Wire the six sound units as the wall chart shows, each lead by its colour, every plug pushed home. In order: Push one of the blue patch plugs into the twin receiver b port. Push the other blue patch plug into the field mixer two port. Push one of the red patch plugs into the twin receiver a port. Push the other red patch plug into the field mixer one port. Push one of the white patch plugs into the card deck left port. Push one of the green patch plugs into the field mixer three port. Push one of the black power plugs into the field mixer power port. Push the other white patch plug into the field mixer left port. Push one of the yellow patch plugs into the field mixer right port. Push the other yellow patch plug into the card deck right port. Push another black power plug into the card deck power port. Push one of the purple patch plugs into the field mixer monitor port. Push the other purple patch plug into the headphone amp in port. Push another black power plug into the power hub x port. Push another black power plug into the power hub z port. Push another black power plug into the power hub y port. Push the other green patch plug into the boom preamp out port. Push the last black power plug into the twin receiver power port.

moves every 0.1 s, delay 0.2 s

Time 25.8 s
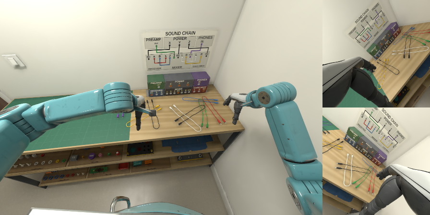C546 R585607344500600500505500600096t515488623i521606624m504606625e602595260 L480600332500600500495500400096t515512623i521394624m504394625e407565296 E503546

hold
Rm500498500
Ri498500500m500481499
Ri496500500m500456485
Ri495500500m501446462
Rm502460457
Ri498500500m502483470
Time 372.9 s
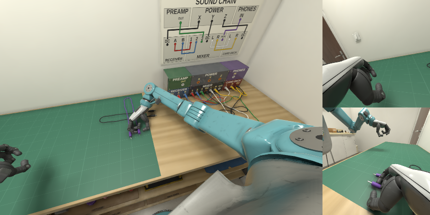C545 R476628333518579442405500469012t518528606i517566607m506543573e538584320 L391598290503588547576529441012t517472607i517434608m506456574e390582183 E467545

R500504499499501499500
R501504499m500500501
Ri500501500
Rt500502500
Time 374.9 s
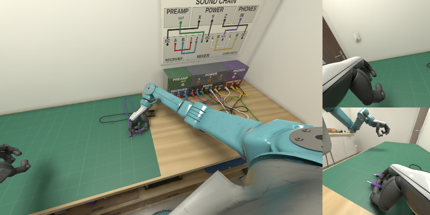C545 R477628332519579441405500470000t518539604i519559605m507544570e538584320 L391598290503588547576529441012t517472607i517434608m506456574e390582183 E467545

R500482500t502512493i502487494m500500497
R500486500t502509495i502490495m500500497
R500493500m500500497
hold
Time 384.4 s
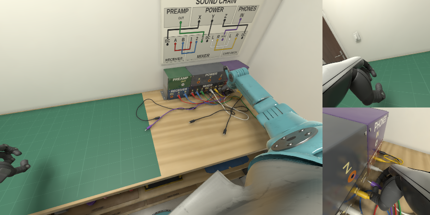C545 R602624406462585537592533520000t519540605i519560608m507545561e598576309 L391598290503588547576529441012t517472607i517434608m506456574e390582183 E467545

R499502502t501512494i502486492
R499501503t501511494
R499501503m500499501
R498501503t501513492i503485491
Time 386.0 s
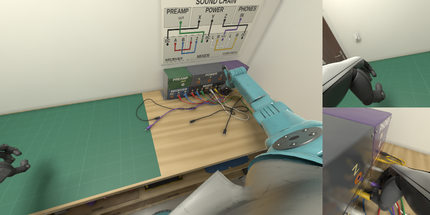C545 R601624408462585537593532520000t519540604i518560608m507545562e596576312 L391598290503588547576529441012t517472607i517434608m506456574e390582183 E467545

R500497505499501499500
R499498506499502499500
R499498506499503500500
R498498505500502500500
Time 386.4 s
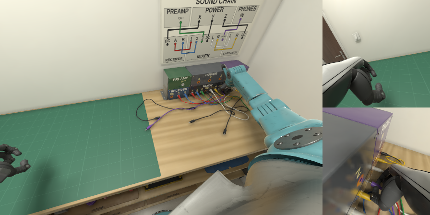C545 R601624409464587534593532517000t518540605i518560608m507545562e593575314 L391598290503588547576529441012t517472607i517434608m506456574e390582183 E467545

R498498506
R497498506
R497498506
R497498507
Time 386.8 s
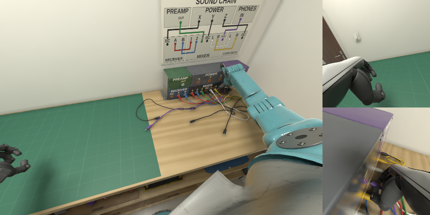C545 R601624410465587535594532513000t518540605i518560608m507545562e591574316 L391598290503588547576529441012t517472607i517434608m506456574e390582183 E467545

R496498508
R496498509
R496498508
R496498508
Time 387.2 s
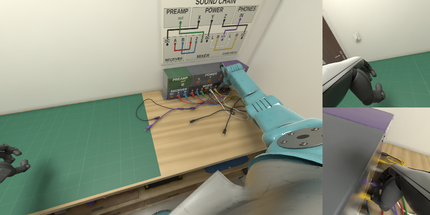C545 R601624411465587535594532513000t516541604i518560608m507545562e590574317 L391598290503588548576529441012t517472607i517434608m506456574e390582183 E467545

R497498507
R499499504
R500499502
R500499502
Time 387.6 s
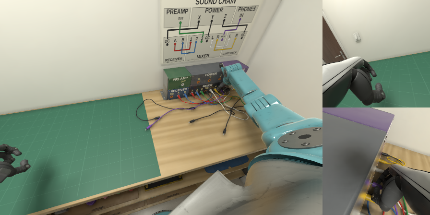C545 R600624411466587535594532513000t515541604i518560608m507545562e589574318 L391598290503588548576529441012t517472607i517434608m506456574e390582184 E467545

hold
hold
R501500501505500501500
R502501499510501502500
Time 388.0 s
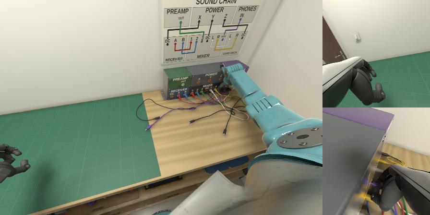C545 R601624411466587535594532513000t516541604i518560608m507545562e590574317 L391598290503588548576529441012t517472607i517434608m506456574e390582183 E467545

hold
R501500500503500502500
R499499502501500501500
R498499503
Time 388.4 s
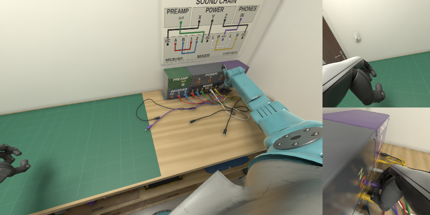C545 R601624410465583542594532515000t517540604i518560608m507545562e594577313 L391598290503588547576529441012t517472607i517434608m506456574e390582183 E467545

R497499504500501501500
R497499505500502501500
R496499505
R496499506
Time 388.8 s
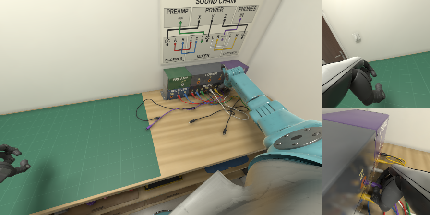C545 R601624411465583543594532515000t516541604i518560608m507545562e593577313 L391598290503588547576529441012t517472607i517434608m506456574e390582183 E467545

R496499508
R495499509
R495499510
R495499510
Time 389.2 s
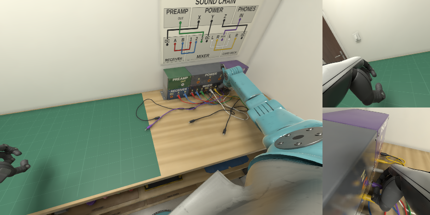C545 R600624412466584543594532512000t515541604i518560608m507545562e592576315 L391598290503588548576529441012t517472607i517434608m506456574e390582184 E467545

R495499510
R495499509
R497499506
R499500503
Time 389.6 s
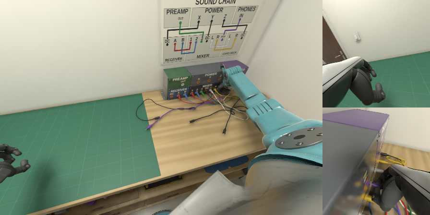C545 R600624412466584543594532512000t514541604i518560608m507545562e591576316 L391598290503588548576529441012t517472607i517434608m506456574e390582184 E467545

R499500503
hold
hold
R499500502
R501500501500500500500t505519487i505478485
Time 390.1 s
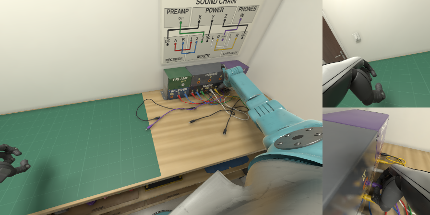C545 R601624412466583543594532513000t515541604i518560608m507545562e592577314 L391598290503588548576529441012t517472607i517434608m506456574e390582183 E467545

R501500501t501507496i501491496
Rt499500500i500499500
Rt500499500i500501500
Rt500498500i500501499
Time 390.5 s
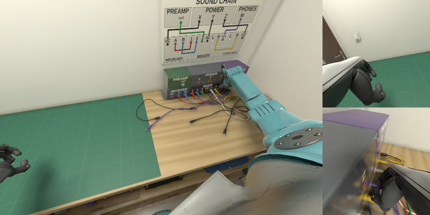C545 R601624411466584543594532512000t515540604i518560609m507545562e593576314 L391598290503588547576529441012t517472607i517434608m506456574e390582183 E467545

Rt500498500i500501499
Rt500497500i500503499
Rt500497500i500503499
R501501500t500498501i500503499
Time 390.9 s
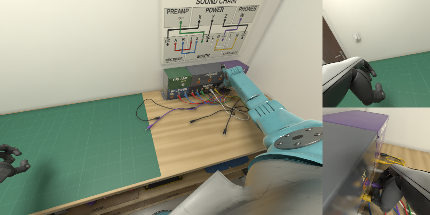C545 R601623411466584543594532512001t515538604i518562609m507545562e593576314 L391598290503588547576529441012t517472607i517434608m506456574e390582183 E467545

Rt500498500
hold
R502501499i500502500
R502502498
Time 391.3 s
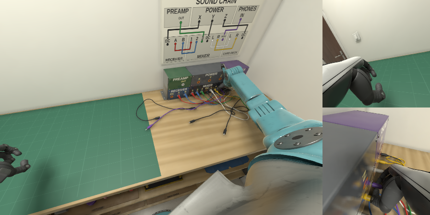C545 R601623411466584543594532513004t515536604i518564608m507545562e593576314 L391598290503588547576529441012t517472607i517434608m506456574e390582183 E467545

R502502497
Rt500501500
hold
R502501499
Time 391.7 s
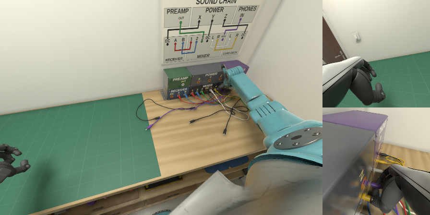C545 R601623411466584543594531513005t515535604i518565608m507545562e593577313 L391598290503588547576529441012t517472607i517434608m506456574e390582183 E467545

Rt502502503i500495500m500499512
hold
Rt502501502i500495500
Rt501498500i500499499
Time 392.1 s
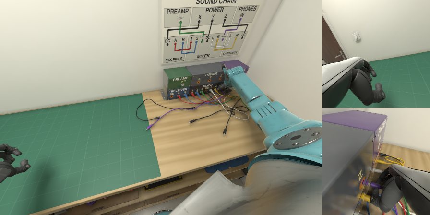C545 R601623410466584543594532513003t515536605i518564608m507544565e594577313 L391598290503588547576529441012t517472607i517434608m506456574e390582183 E467545

Rt502508495i502489494m500500499
Rt503519487i504479486m500500497
R499501500t504526481i506474480
Rm500500497
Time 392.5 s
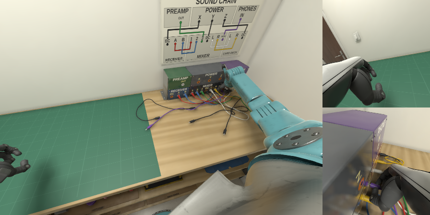C545 R602623410466584543594532513000t518537605i518559607m507544572e594577313 L391598290503588547576529441012t517472607i517434608m506456574e390582183 E467545

Rt504525481m500500497
Ri506475481m500500497
Rm500500497
Rm500500497
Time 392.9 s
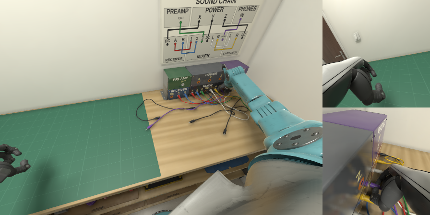C545 R601623410466584543594532513000t518538605i518559607m507544569e594577313 L391598290503588547576529441012t517472607i517434608m506456574e390582183 E467545

hold
Rm500500497
hold
R500501501500499500500
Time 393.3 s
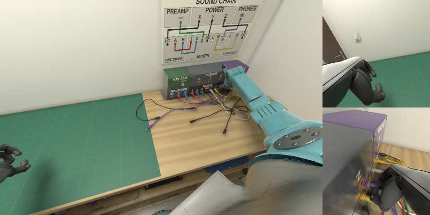C545 R601623410466583543594532513000t518539605i518559607m507544565e594577313 L391598290503588547576529441012t517472607i517434608m506456574e390582183 E467545

R501501500499498501500m500501499
R502501500499497501500
hold
R500501501
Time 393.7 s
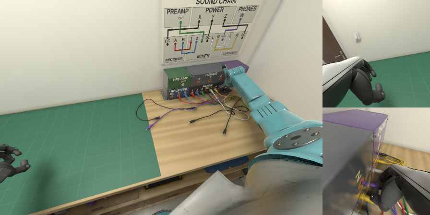C545 R602623410465584542594532514000t518539605i518559608m507544563e594577313 L391598290503588547576529441012t517472607i517434608m506456574e390582183 E467545

R498501501
R497500502
R497500503
R498500504500501500500
R498500505500502500500
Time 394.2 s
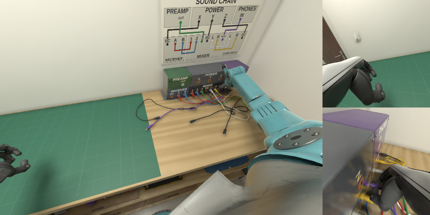C545 R601623410464584541593532515000t518539605i518559608m507545563e594576313 L391598290503588547576529441012t517472607i517434608m506456574e390582183 E467545

R497501505
R496501506
R495501506
R495500507
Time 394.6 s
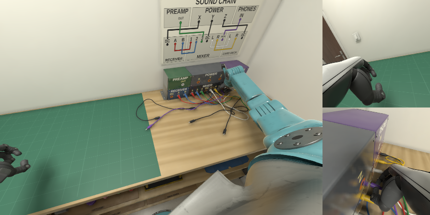C545 R601623411465584541594532513000t517539605i518559608m507545563e593576314 L391598290503588548576529441012t517472607i517434608m506456574e390582183 E467545

R495500508
R496499508
R496499509
R496500510
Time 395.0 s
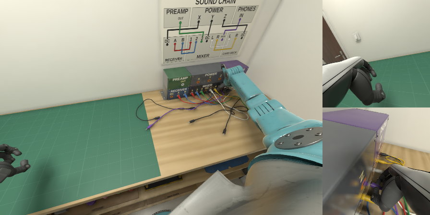C545 R601624411466584541594532513000t516539605i518559607m507545563e592576315 L391598290503588548576529441012t517472607i517434608m506456574e390582184 E467545

hold
R495501508
R496501506
R498501503
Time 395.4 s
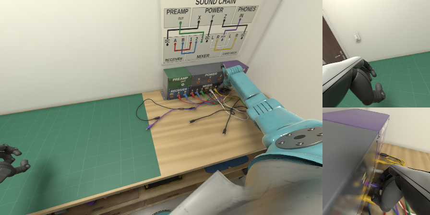C545 R601624412466584542594532512000t515540605i518559607m507545563e591576316 L391598290503588548576529441012t517472607i517434608m506456574e390582184 E467545

R499501502
hold
R499500503
hold
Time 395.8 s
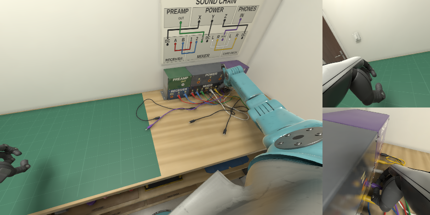C545 R601623411466584542594532513000t515539605i518559607m507545563e592576314 L391598290503588548576529441012t517472607i517434608m506456574e390582183 E467545

hold
R500500502500498501500
R501500501e504496500
hold
R501500501500499501500
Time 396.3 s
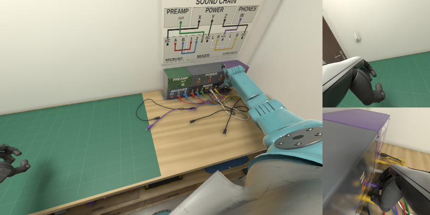C545 R601623411465584541594532514000t516539605i518559608m507545563e592576314 L391598290503588547576529441012t517472607i517434608m506456574e390582183 E467545

R499500501
R497500502
R497499503
R497499503500500500500
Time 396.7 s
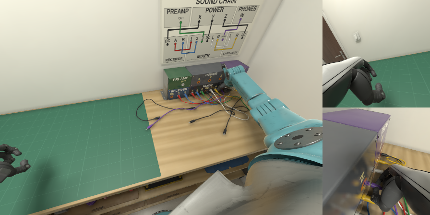C545 R601623411465584541594532514000t516539605i518559608m507545563e593575314 L391598290503588547576529441012t517472607i517434608m506456574e390582183 E467545

R497499504
R497500505500500501500
R496500506
R495501506501500501500
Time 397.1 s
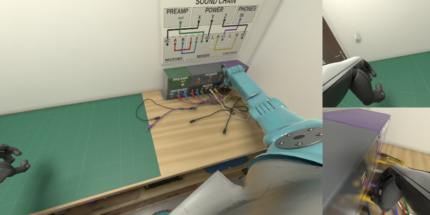C545 R601623411465585540594532514000t516539605i518559608m507545563e592575315 L391598290503588548576529441012t517472607i517434608m506456574e390582183 E467545

R495500507
R494499507
R495499508
R495499509
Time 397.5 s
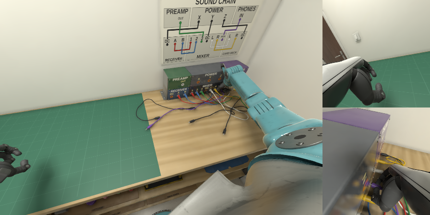C545 R601623412466585540594532512000t515540605i518559607m507545563e592575316 L391598290503588548576529441012t517472607i517434608m506456574e390582184 E467545

R495499510
R495500509
R495501509
R495501508
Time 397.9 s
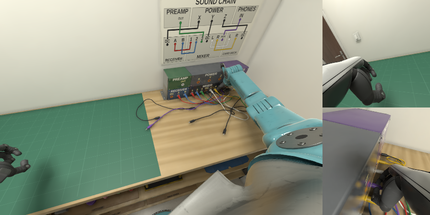C545 R601623412466585541594532511000t515540605i518559608m507545563e591575317 L391598290503588548576529441012t517472607i517434608m506456574e390582184 E467545

R497501505
R499501502
R500501502
hold
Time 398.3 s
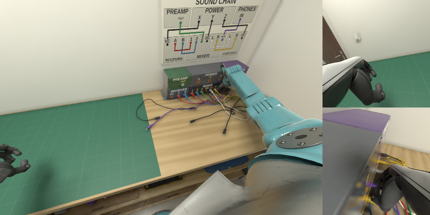C545 R601623412466585541594532511000t515540605i518559608m507545563e591575316 L391598290503588548576529441012t517472607i517434608m506456574e390582184 E467545

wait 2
R499501502500499501500t503513492i503485492
R499500501500500500500t499500500i500499500
R499498501t500499500i500501500
R499494501i500500499
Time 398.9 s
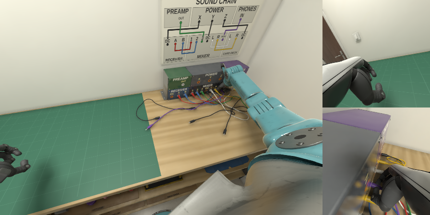C545 R601623412466585541594532512000t516539605i518559608m507545563e592575316 L391598290503588548576529441012t517472607i517434608m506456574e390582183 E467545

R499486501i500499499
R500479501t500499500i500499499
R499473501t500491500i500504498m500499503
R500473499t501491501i500505499m500499506
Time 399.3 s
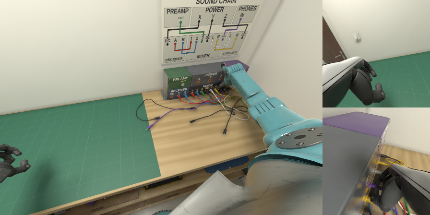C545 R601622412467585541594531512001t516538605i518562609m507545563e592574315 L391598289503588547576529441012t517472607i517434608m506456574e390582183 E467545

R499483493m500500506
R497494486500498500500m499500506
R491498482501492499500t501498501i500500501m499500506
R485498480502485499500
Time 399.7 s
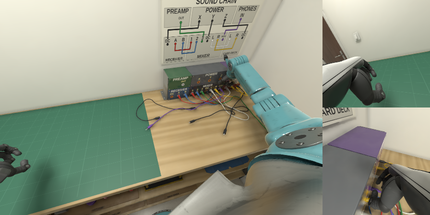C545 R601611411466585541594532512010t516530606i518566607m507544568e595572315 L391598290503588547576529441012t517472607i517434608m506456574e390582183 E467545

R477498477502480498500
R470499474503477498500e521503473
R466499474503475498500
R465499475503475498500
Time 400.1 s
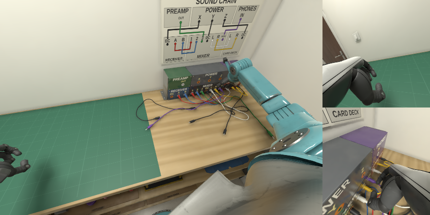C545 R594610402461584536591529531012t517528607i518566608m506544574e604574305 L391598290503588547576529441012t517472607i517434608m506456574e390582183 E467545

R463500476504475499500
R462500477504475500500
R462501477504476500500
R462501478504476500500
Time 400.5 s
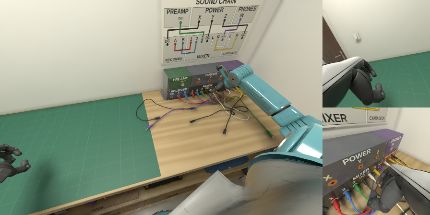C545 R578610391452584525574523563012t517528607i518566608m506544574e609577295 L391598290503588547576529441012t517472607i517434608m506456574e390582183 E467545

R461501478503476500500e504500492
R460500478504476500500e504498495
R460501478504476501500
R460502479503476502500
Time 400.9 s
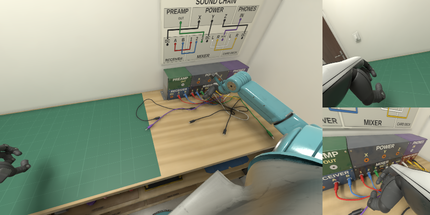C545 R561610380446584511547518587012t517528607i518566608m506544574e611579290 L391598290503588547576529441012t517472607i517434608m506456574e390582183 E467545

R459501480503476502500
R459501480504476502500
R459502480504476502500
R458502480503476503500
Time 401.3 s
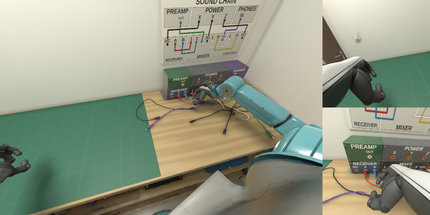C545 R543611371444583496513513598012t517528607i518566608m506544574e611578290 L391598290503588547576529441012t517472607i517434608m506456574e390582183 E467545

R458502480503476503500
R458503480503476504500
R458503480502476504500
R458504480502476504500
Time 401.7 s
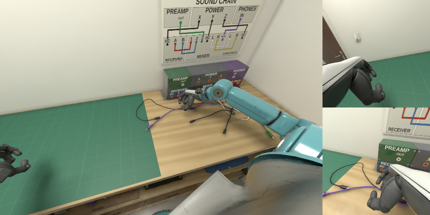C545 R525612361446582480477508597012t517528607i518566608m506544574e609578295 L391598290503588547576529441012t517472607i517434608m506456574e390582183 E467545

R457505481502476504500
R457506481501477504500
R463506484501482503500
R470507487501488502500
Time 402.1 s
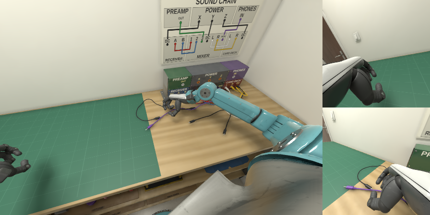C545 R507613352452580464443502582012t517528607i518566608m506544574e599582302 L391598290503588547576529441012t517472607i517434608m506456574e390582183 E467545

R479508490500494501500
R487507493
R494505497
R498503500
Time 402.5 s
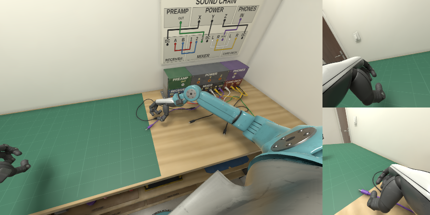C545 R494616346457579456428500570012t517528607i518566608m506544574e589588306 L391598290503588547576529441012t517472607i517434608m506456574e390582183 E467545

hold
hold
hold
R496501495
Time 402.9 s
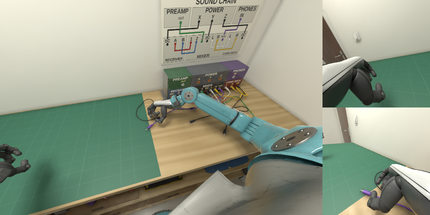C545 R492618345457579456428500570012t517528607i518566608m506544574e588589306 L391598290503588547576529441012t517472607i517434608m506456574e390582183 E467545

R492503490
R489507487500501500500
R488512488
R492514492500501500500
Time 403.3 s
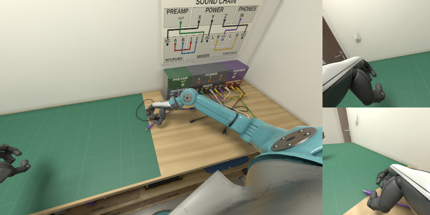C545 R490619342457579456428500570012t517528607i518566608m506544574e587590306 L391598290503588547576529441012t517472607i517434608m506456574e390582183 E467545

R497514497501501500500
R501513500
R502512501
R501509501
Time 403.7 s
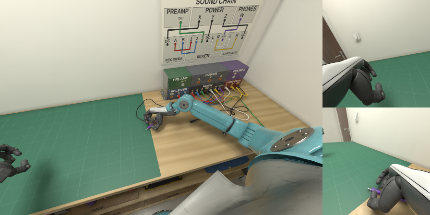C545 R487625339456579457429500571012t517528607i518566608m506544574e586593303 L391598290503588547576529441012t517472607i517434608m506456574e390582183 E467545

R500507501
R500506501
R500504500
hold
